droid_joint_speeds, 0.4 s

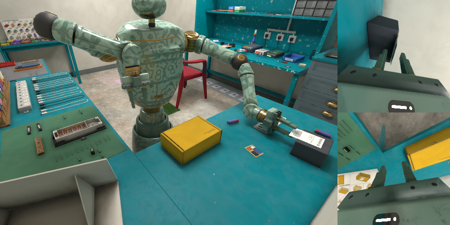R joints 142 46 -127 136 108 -76 108, 429 -191 196, 34 1 -94, 1 100 1, 44. L joints 83 43 -119 65 -26 -60 75, 733 402 75, 99 14 1, -1 0 100, 35. Torso joints 271. Base. Camera 1101 -357 578, -77 35 -53, 41 91 -1

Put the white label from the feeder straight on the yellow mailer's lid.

[0.00, 0.00, 0.00, 0.00, 0.00, 0.00, 0.00, 0.60, 0.00, 0.00, 0.00, 0.01, 0.01, 0.00, -0.01, 1.00, 0.000, 0.000, 0.000, 0.000]
